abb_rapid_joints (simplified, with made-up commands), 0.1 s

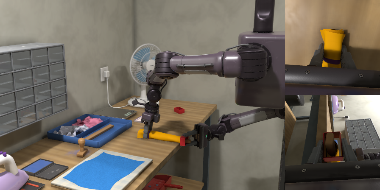R joints -29 8 2 99 -57 18 78, 357 -39 834, 56 83 0, 0 0 100, 38. L joints 87 -2 -112 64 -65 -3 -23, 549 -39 835, 17 0 -98, -1 -100 0, 33. Torso joints 740. Base. Camera -15 1361 1405, 38 -90 -24, -92 -38 -1
T_ROB_R: MoveAbsJ [-29.4,8.0,1.9,99.5,-57.2,17.9,77.6], v10, fine, tool0;
T_ROB_R: g_MoveTo 37.6;
T_ROB_L: MoveAbsJ [86.7,-1.8,-112.0,63.6,-64.9,-2.7,-23.2], v10, fine, tool0;
T_ROB_L: g_MoveTo 33.3;
Set_torso [740.3];
Set_base [0.0,0.0,0.0];

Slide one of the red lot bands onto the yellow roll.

T_ROB_R: g_MoveTo 34.7;
T_ROB_L: MoveAbsJ [86.8,-1.3,-111.7,65.2,-65.1,-3.4,-22.4], v80, fine, tool0;
T_ROB_L: g_MoveTo 31.2;
Set_base [-0.1,-0.1,0.0];
